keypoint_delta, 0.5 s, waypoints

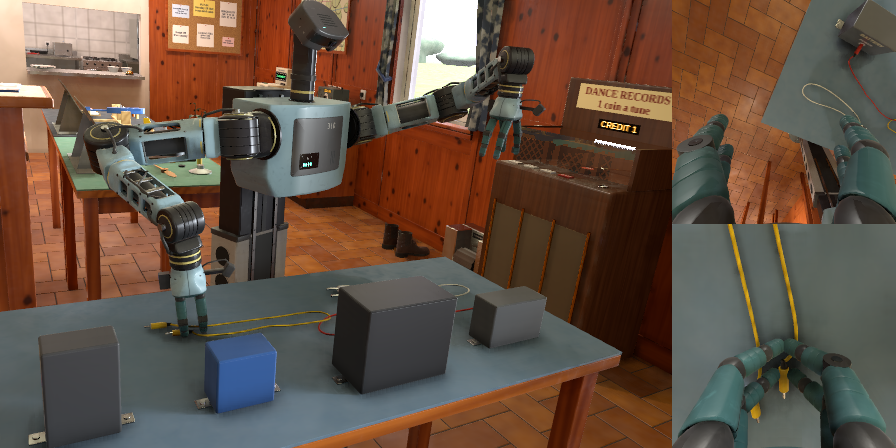R -237 551 1031, 11 99 4, 29 1 -96, 0, tips 19 -6 131, 19 6 131, -19 11 131, -19 -12 131. L 438 212 1452, 0 100 0, -61 0 -79, 112, tips 19 66 131, 19 -66 131, -19 -66 131, -19 66 131. Base. Camera 571, 3 29 96, 100 -9 0

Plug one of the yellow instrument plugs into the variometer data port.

R500472500501501500501501500t500503499i500496498m500496498r500505498 L500500500500500501500500501 B500500500
